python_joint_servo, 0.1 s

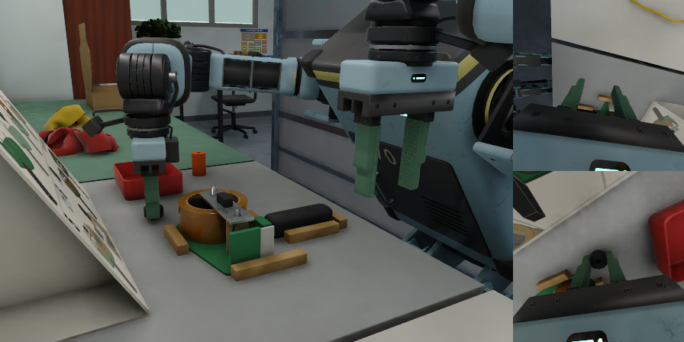R joints 131 23 -91 92 -86 90 -101, 547 -81 20, 1 0 -100, -18 -98 0, 29. L joints 156 62 -91 133 -62 99 -13, 359 249 142, 1 0 -100, 100 6 1, 50. Torso joints 260. Base. Camera 656 579 279, -39 -87 -29, -91 40 1
right.servo_j([2.279, 0.406, -1.588, 1.597, -1.501, 1.579, -1.767])
right.gripper.move(0.029)
left.servo_j([2.728, 1.079, -1.584, 2.326, -1.083, 1.719, -0.233])
left.gripper.move(0.050)
torso.move(0.260)
base.move(0.000, 0.000, 0.000)

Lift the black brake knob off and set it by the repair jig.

right.servo_j([2.273, 0.406, -1.590, 1.595, -1.501, 1.575, -1.771])
right.gripper.move(0.000)
left.servo_j([2.728, 1.078, -1.584, 2.324, -1.083, 1.720, -0.233])
